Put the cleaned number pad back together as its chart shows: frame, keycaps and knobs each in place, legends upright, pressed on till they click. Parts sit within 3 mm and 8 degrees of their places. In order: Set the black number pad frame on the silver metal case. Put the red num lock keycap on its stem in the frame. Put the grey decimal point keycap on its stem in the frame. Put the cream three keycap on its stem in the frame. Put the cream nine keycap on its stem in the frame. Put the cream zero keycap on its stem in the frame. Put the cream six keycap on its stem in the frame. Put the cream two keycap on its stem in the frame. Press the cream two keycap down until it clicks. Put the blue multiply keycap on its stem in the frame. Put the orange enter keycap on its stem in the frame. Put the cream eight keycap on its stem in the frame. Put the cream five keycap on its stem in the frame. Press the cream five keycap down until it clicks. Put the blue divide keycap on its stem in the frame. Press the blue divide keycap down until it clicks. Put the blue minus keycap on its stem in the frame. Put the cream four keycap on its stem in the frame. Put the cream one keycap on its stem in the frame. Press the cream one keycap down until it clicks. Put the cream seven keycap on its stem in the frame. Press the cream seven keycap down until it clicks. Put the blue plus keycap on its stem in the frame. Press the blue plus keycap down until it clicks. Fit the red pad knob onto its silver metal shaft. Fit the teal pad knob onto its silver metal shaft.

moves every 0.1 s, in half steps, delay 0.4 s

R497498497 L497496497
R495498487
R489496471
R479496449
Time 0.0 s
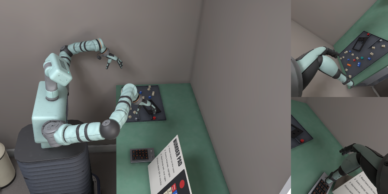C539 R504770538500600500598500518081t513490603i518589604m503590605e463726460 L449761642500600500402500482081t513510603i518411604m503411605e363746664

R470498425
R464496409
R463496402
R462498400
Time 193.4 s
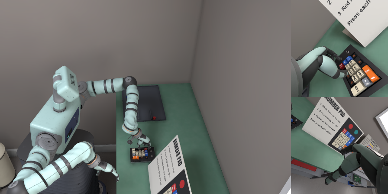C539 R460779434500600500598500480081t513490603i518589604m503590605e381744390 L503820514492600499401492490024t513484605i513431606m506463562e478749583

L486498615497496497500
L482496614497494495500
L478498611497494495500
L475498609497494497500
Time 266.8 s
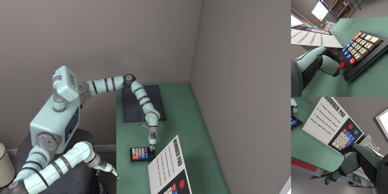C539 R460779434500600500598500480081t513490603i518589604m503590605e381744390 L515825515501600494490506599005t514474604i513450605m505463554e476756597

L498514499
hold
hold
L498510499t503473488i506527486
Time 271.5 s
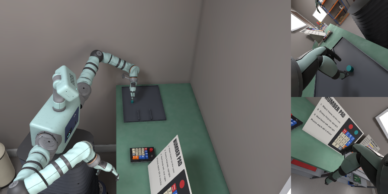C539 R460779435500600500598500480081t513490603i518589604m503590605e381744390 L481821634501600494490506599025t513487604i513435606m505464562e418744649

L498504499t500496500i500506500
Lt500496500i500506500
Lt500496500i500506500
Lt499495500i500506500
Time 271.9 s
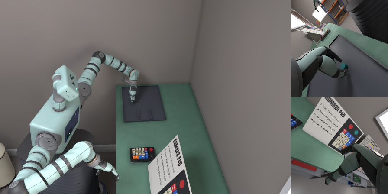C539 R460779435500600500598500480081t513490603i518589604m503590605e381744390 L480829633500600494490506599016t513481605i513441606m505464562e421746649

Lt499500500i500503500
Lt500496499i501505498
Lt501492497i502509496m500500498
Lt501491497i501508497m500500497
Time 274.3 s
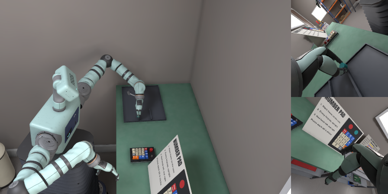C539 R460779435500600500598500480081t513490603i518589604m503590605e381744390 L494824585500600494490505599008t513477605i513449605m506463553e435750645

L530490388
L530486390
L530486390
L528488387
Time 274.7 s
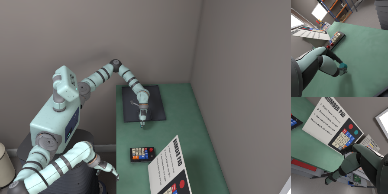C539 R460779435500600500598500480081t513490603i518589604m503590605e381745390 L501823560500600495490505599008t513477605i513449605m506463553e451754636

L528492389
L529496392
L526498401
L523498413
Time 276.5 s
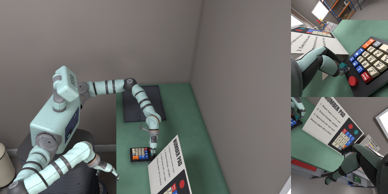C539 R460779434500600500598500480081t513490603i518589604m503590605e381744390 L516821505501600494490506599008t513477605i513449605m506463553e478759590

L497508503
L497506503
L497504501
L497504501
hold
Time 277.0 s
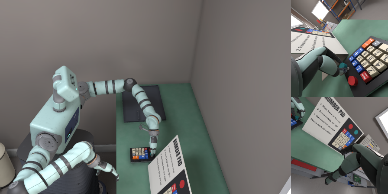C539 R460779434500600500598500480081t513490603i518589604m503590605e381744390 L516822505500600494490506599008t513477605i513449605m506463553e478759590

hold
hold
L497500501t503482494i503516494
Lt504470487i505527487m500500501
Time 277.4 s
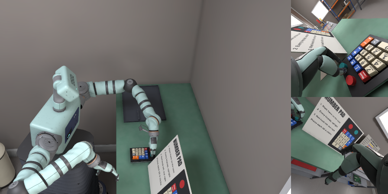C539 R460779434500600500598500480081t513490603i518589604m503590605e381744390 L516824505500600494490506599008t513477605i513449605m506463553e478760590

L499500502t505464482i507533481
L497502501t505465482i507533480m499500500
L497506501t505465482i507534480m500500499
L497510501
L497514501
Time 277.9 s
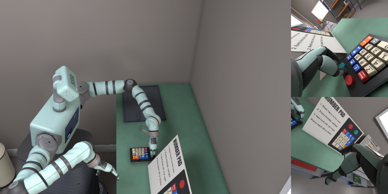C539 R460779434500600500598500480081t513490603i518589604m503590605e381744390 L516825505500600494490506599007t513476604i514449605m506463553e478761590

L497518501
hold
hold
L497510501t502474488i506527486
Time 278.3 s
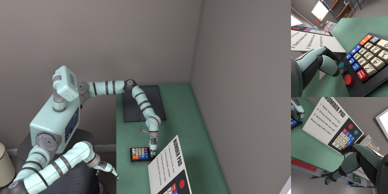C539 R460779435500600500598500480081t513490603i518589604m503590605e381744390 L516826505501600494490506599006t514474604i513450605m506463553e478762590

L497506501t500491497i502510497
L497500501t500501500i500499500
L497494501t500501500
L497482501t500501500i499498500
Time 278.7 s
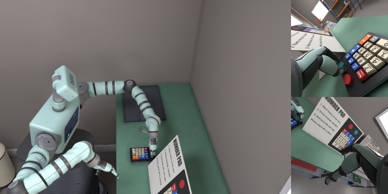C539 R460779435500600500598500480081t513490603i518589604m503590605e381745390 L516826505501600494490506599005t515474604i513450605m506463553e479762589

L497466503t500501500i500498500
L494436505t500503500i500494500m500500501
L493414508t499506500i500491500m500501504
L493412515t499505500i500493500
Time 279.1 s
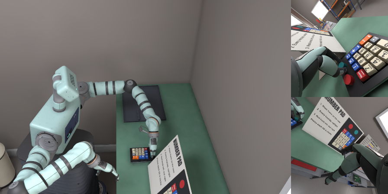C539 R460779434500600500598500480081t513490603i518589604m503590605e381745390 L516826505500600494490506599009t515477604i513448605m506463553e479762590

L492424519t499503500m500500505
L492444519m499500505
L493462517t499500500m499500505
L495480511
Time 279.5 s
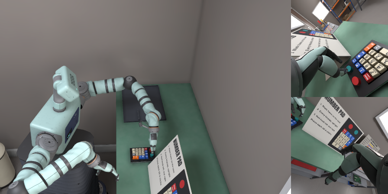C539 R460779434500600500598500480081t513490603i518589604m503590605e381744390 L516814506501600494490506599015t514480604i513443606m506463554e477754592

L496492507m500500502
hold
hold
hold
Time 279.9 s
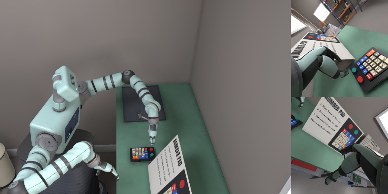C539 R460779434500600500598500480081t513490603i518589604m503590605e381744390 L514801509501600494490506599019t513483604i513439606m505464561e475747596

hold
hold
hold
hold
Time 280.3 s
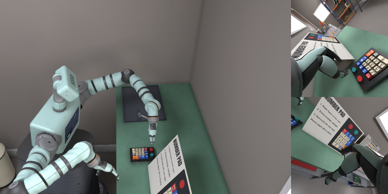C539 R460779434500600500598500480081t513490603i518589604m503590605e381744390 L514800510501600494490506599019t513483604i513439606m505464562e475747597

hold
hold
hold
hold
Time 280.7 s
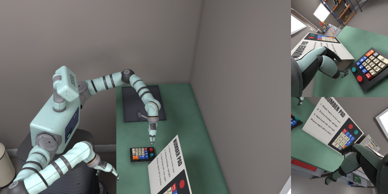C539 R460779434500600500598500480081t513490603i518589604m503590605e381744390 L514800510500600494490506599019t513483604i513439606m505464562e475747597

hold
hold
hold
hold
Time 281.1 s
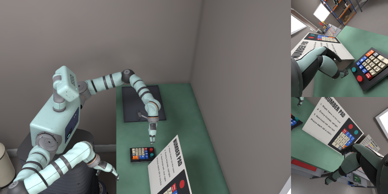C539 R460779434500600500598500480081t513490603i518589604m503590605e381744390 L514800510500600494490506599019t513483604i513439606m505464562e475747597

done
